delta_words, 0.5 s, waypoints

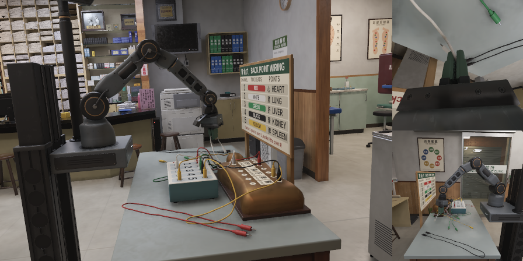R 69 267 1425, 9 99 14, -83 0 56, 3. Base. Camera 390, -1 16 99, 100 6 0

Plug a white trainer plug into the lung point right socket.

R down 5 away 8 tipaway 0 close 3 B500500500
